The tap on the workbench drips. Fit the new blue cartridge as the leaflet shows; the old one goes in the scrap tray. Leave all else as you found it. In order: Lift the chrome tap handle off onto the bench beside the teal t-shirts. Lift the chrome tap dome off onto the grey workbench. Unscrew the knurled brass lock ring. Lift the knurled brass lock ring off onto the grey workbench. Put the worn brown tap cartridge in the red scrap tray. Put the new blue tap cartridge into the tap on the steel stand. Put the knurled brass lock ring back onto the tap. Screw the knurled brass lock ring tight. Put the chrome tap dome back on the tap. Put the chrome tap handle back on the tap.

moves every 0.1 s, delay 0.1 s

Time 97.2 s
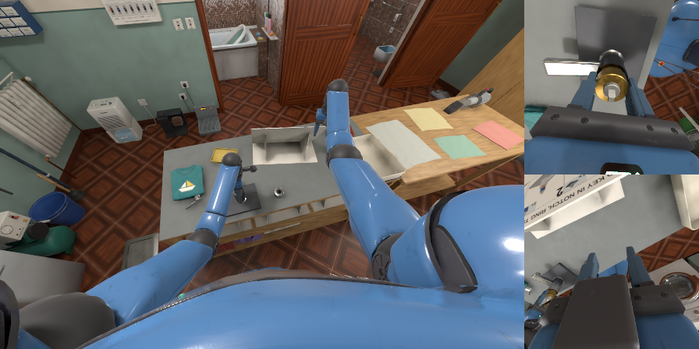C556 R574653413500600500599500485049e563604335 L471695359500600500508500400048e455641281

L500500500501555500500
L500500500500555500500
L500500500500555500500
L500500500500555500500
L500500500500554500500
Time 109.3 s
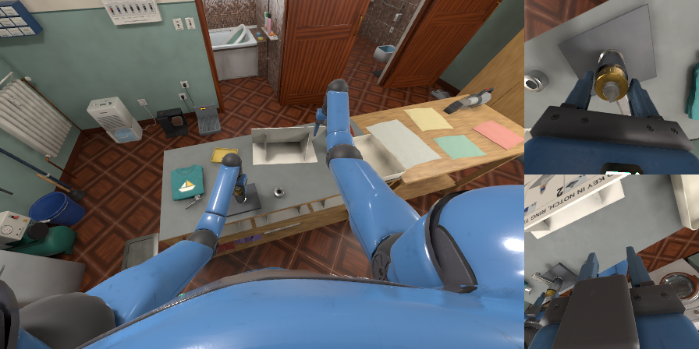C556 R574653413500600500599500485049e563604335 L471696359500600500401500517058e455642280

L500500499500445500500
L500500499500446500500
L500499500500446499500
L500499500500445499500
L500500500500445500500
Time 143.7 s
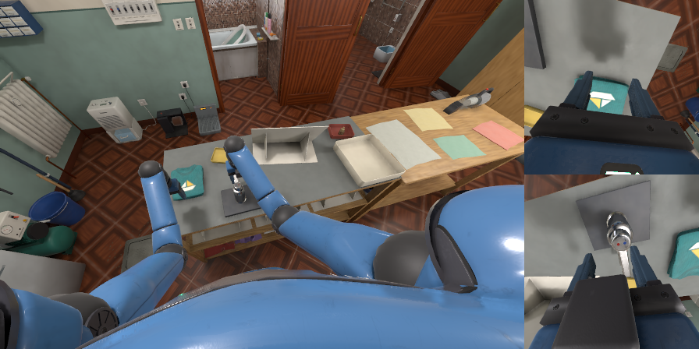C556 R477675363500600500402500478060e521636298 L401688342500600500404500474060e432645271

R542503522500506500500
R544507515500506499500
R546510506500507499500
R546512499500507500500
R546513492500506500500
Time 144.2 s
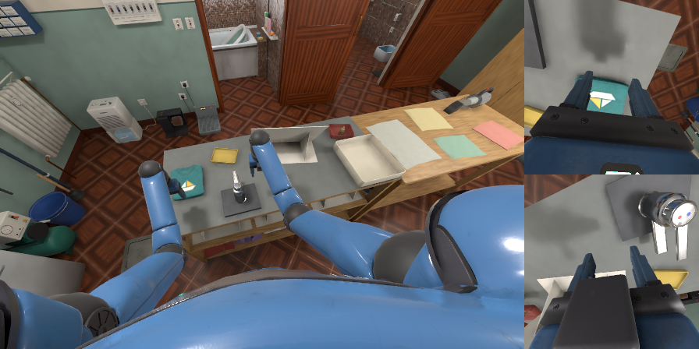C556 R501678371500600500400500490060e531638300 L401688342500600500404500474060e431645270

R544512488500505500500
R539510487500505499500
R531508488500504499500
R517505492
hold
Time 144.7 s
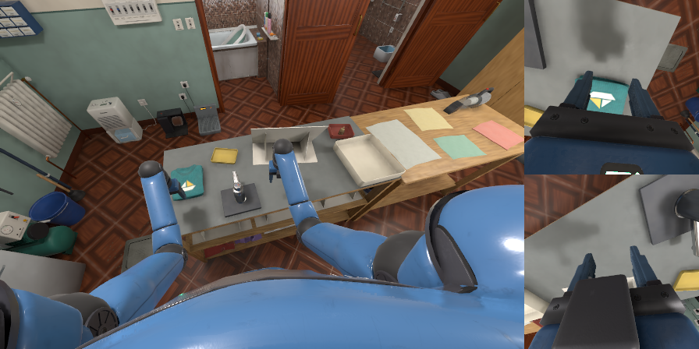C556 R521684365500600500400500499060e542645291 L400688342500600500404500474060e431645270

hold
hold
hold
hold
R501499500
R501499501
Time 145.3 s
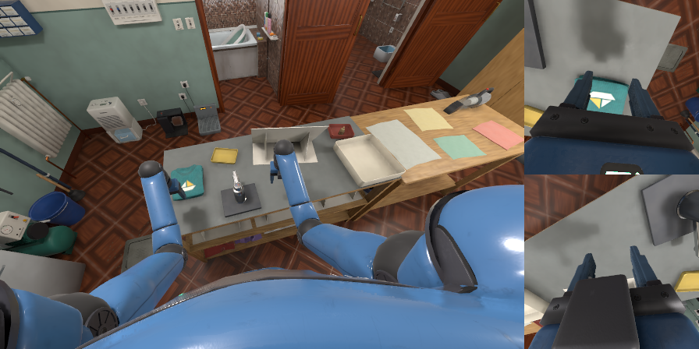C556 R522684365500600500400500499060e542645290 L401688342500600500404500474060e431645270

hold
hold
hold
hold
hold
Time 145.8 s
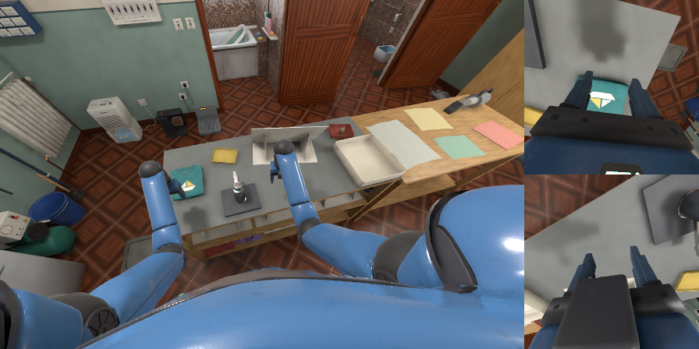C556 R522684365500600500400500499060e542645291 L401688342500600500404500474060e431645270

hold
hold
hold
hold
hold
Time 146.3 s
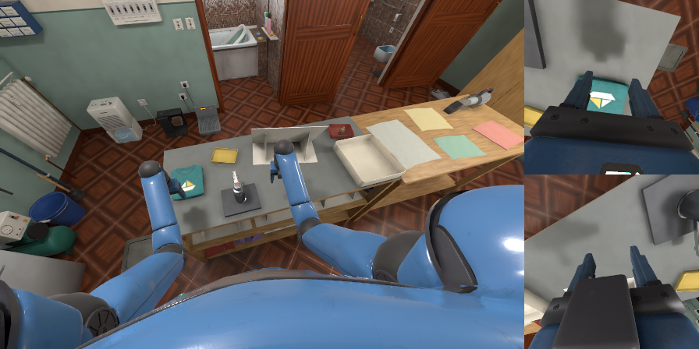C556 R522684365500600500400500499060e542645291 L401688342500600500404500474060e431645270

done
